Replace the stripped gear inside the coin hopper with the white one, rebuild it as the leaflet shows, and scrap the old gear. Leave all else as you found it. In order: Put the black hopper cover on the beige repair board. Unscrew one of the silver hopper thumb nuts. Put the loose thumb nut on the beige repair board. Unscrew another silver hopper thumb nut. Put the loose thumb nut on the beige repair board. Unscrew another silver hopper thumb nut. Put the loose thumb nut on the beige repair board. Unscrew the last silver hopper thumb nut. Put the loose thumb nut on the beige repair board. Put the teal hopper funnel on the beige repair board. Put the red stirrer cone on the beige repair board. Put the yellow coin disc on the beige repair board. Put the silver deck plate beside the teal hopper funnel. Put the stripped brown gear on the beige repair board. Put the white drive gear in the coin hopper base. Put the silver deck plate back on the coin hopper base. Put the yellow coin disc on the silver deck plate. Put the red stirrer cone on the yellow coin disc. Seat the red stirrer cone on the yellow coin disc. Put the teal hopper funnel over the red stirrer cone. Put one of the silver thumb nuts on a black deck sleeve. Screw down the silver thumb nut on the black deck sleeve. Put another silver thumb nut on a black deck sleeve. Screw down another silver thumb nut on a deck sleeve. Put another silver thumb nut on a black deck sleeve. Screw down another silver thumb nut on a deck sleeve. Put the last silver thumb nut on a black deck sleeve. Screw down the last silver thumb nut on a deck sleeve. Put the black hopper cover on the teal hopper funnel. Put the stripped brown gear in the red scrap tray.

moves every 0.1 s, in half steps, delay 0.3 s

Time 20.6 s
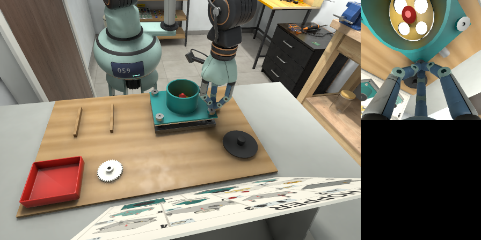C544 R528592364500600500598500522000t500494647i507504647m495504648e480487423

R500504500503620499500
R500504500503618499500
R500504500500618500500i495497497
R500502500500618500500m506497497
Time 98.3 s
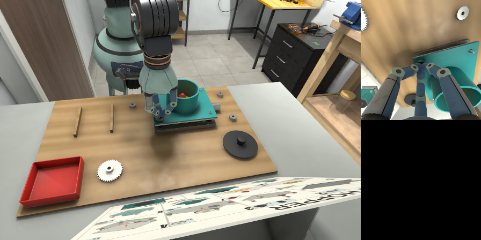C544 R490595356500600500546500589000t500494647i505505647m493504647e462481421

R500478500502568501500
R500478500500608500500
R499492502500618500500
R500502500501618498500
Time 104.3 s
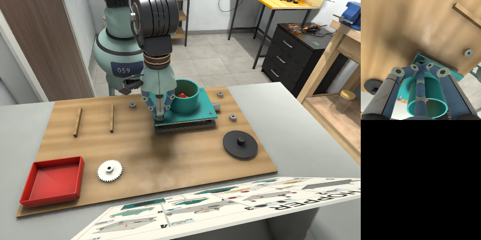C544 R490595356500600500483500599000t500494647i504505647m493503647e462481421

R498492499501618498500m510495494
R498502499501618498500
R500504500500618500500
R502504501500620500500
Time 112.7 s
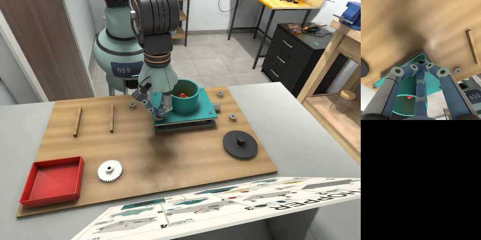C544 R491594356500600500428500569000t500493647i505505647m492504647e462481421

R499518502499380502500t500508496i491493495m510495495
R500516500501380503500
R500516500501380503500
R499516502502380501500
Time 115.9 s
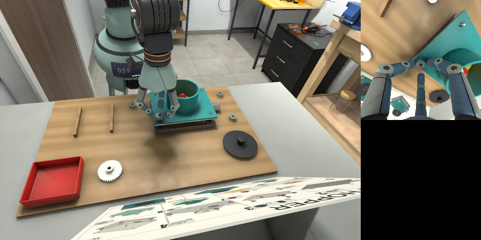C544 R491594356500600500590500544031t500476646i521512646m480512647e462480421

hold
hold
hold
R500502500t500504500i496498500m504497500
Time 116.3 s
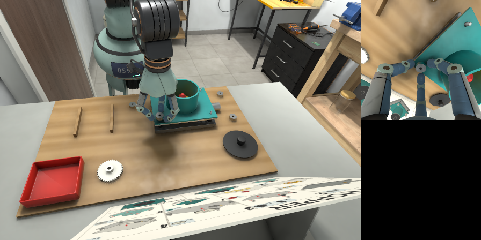C544 R491597356500600500590500544031t500476646i521512646m480512647e463482420

hold
Rt500504500i496498500m504497500
Rt500504500i496498500m505497500
Rt500504500i496498500m505498500
Rt500500501i499500500m501500499
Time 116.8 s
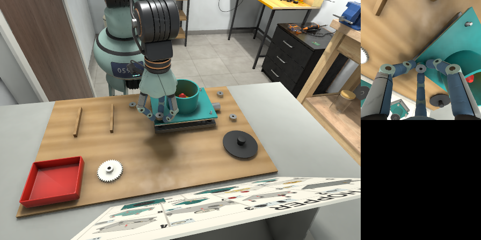C544 R491597356500600500590500544023t500480646i517510646m483509647e463482420

Rt500503498i495497497m506497496
Rt500508496i490494495m511494494
Rt500511495i487492493m514492493
Ri487493493
R500500500500476500500
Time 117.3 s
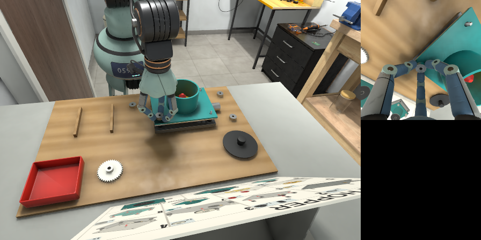C544 R491597356500600500590500544020t500482647i516509647m485509647e463482420

R500500500500436500500
R500500500500408500500
R500500500500400500500m513492493
R500496500500420500500
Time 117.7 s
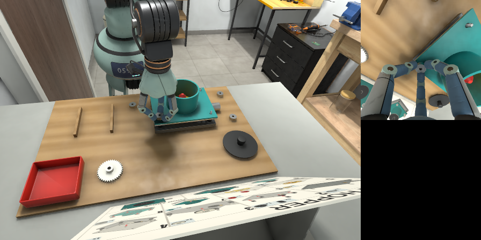C544 R491597356500600500583500556018t500483646i515508646m486508646e463482420

R500492500500464500500
R500490500
R500488500
R500490500500500500500
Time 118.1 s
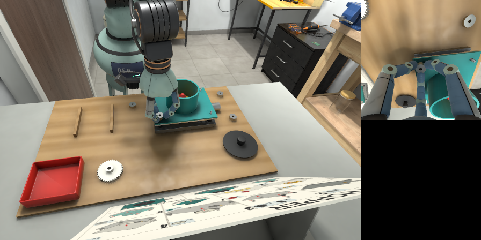C544 R491597356500600501537499593018t500483646i515508646m486508646e463482420

hold
hold
hold
R489482496500510500500
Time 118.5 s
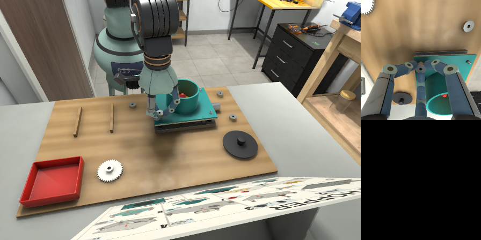C544 R491595356500600501534499594018t500483646i515508646m486508646e462481421

R473468493500522500500
R444474486500538500500
R421498478500552500500
R427534478500554500500
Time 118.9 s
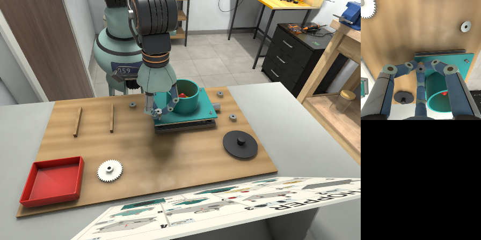C544 R489592355500600501538499592018t500483646i515508646m486508646e462480421

R448568485500548500500
R475578492499528502500t500510495i488495494m512491493
R492570497
R500548500
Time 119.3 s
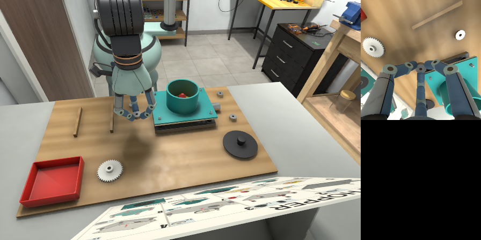C544 R473598351501600501572499569018t500483646i515508646m486508646e455481418

R500530500t500507497i491495496m510494495
R500514500t500502499i497498499m503498499
Rt500499500i501500500m499501500
Rt500497500i503501500m497501500
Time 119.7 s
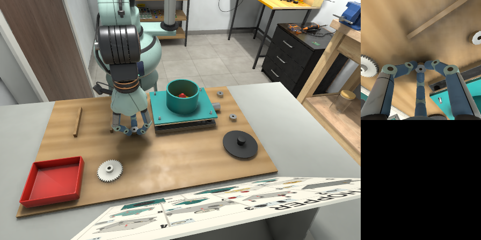C544 R472609350500600500575500566018t500483646i515509646m485508646e457487413

Rt500495500i504502500m496502500
Rt500493500i506504500m494504500
R500500500i504503500
hold
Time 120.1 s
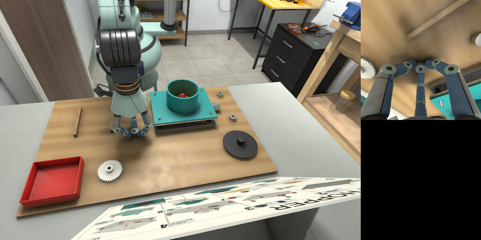C544 R472610351500600500575500566024t500480646i517510646m482509647e457487412

Rm499501500
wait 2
R500472500t500488501i512506501m489506500
R502440501500502500500t500476501i522512501m479512500
R508408507500508500500t500467500i530517500m471517500
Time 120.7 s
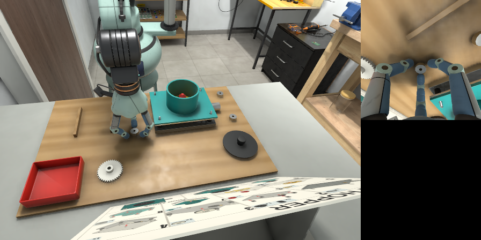C544 R472610351500600500575500567035t500474646i521513646m478513647e457487412

R516392514501516498500t500474499i524514499m476514499
R536392525501526498500m485509499
R557406538502532501500
R577436553502532501500
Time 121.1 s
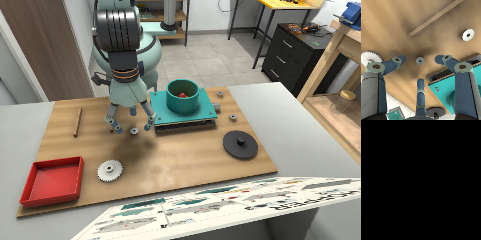C544 R473598351500600500576500565080t500451648i541524648m459523647e456481418

R593464562500532500500
R600486567501534498500
R594500565503532499500
R572518549503524499500
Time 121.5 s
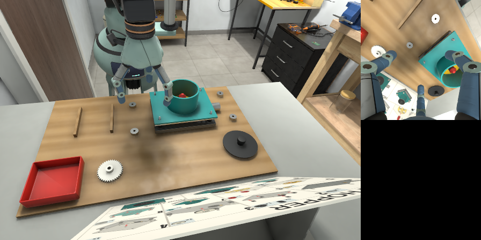C544 R487577361500600500590500544111t500436646i555532646m445532647e458471432

R547528530501516498500
R521520513
hold
hold
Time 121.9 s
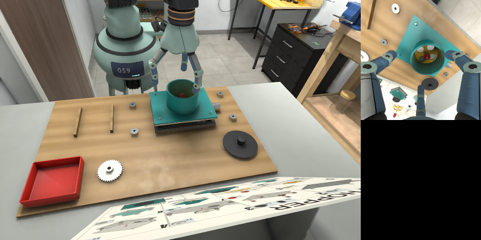C544 R504578372500600500597500526112t500436646i555532646m445532646e463471435

hold
R500502500
hold
hold
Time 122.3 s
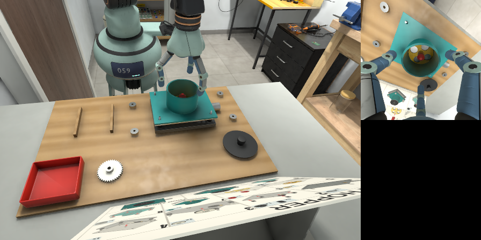C544 R507580374500600500597500523112t500436646i555532646m445532646e464471435

hold
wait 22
R500518500
R499536502502502501500
R499544502
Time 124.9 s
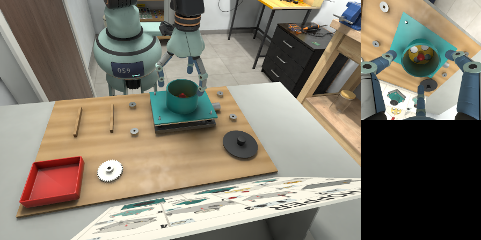C544 R507580374500600500597500523112t500436646i555532646m445532646e464471435

R500540500500500500500
R500530500
R500518500
R500508500
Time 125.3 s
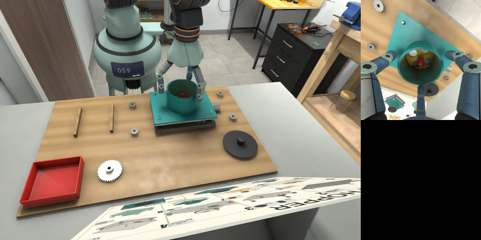C544 R506589374500600501598500522112t500436646i555532646m445532646e466474432

hold
Rt500510500i495497500m505497500
hold
Rt500507500i495497500m505497500
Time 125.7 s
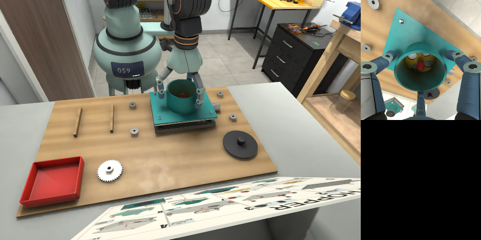C544 R506591374500600501598500522112t500436646i555532646m445532646e467475431

Rt500495500i495497500m505497500
Ri495497500m505497500
Ri495497500m505497500
Rt500501500i498499500m501499500
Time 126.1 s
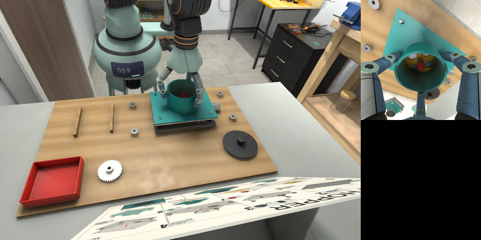C544 R506591374500600501598500522098t500443647i549528646m450529646e467475431

Rt500507500i493496500m507496500
Rt500514500i484491499m516492499
Rt500519499i476487497m524487497
Rt500518499i475487496m525487496
hold
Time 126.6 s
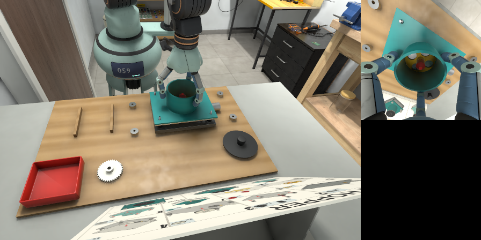C544 R507591374500600501598500522094t500443647i547526646m453526646e467475431

hold
R500488500
R500470500
R499440502
R490418499
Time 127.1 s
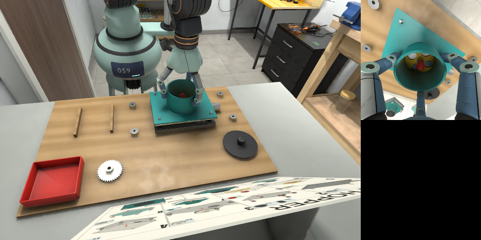C544 R506590374500600501598500522091t500445647i545526646m454526647e467474431

R449436489
R403470482
R379490477
R377496476
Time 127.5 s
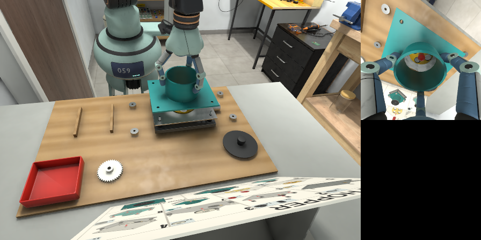C544 R505577374500600500597500522091t500445647i545526646m454526647e464471435

R379500479
R377500478
R377504478
R377512476
